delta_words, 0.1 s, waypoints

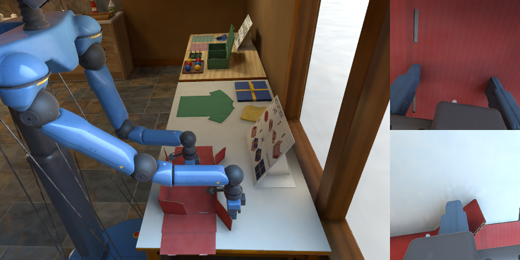R 96 922 725, 1 100 0, -2 0 -100, 0. L -76 960 1009, 0 100 0, -4 0 -100, 94. Base. Camera 974, -3 56 83, 100 6 0

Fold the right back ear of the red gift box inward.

R left 15 down 22 near 12 cw 1 L left 1 down 9 near 1 tipaway 0 open 1 B500500500
